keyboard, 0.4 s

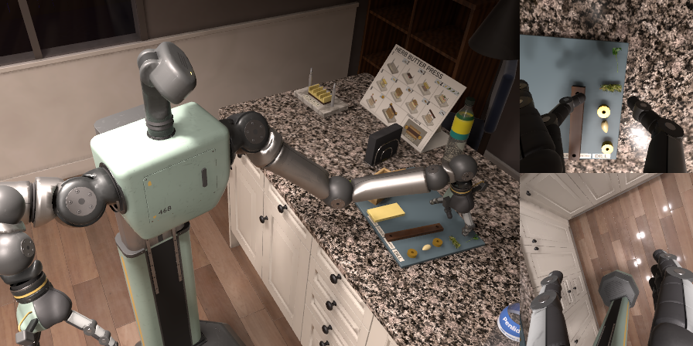R -339 847 494, 32 90 -29, -94 26 -23, 126, tips 0 -75 145, 23 74 147, 0 74 147, -23 74 147. L 630 1091 1098, 21 98 5, 31 -2 -95, 61, tips 0 40 145, 23 -103 129, 0 -38 147, -23 -103 129. Base. Camera 1187, 1 63 77, 100 -1 0

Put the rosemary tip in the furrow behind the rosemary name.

L> d1 f21 s5 j2
